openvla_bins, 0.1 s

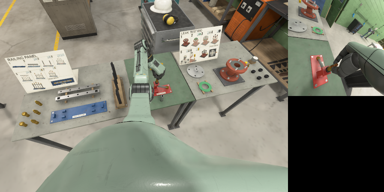R 100 -141 940, 0 52 86, 87 42 -26, 2, tips 19 41 148, 22 70 150, 8 54 76, -13 52 68. Base. Camera 1791, 0 -52 -86

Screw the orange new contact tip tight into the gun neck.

128 128 128 129 121 116 5 128 127 128 128 129 128 128 128 128 128 128 128 128 128 128
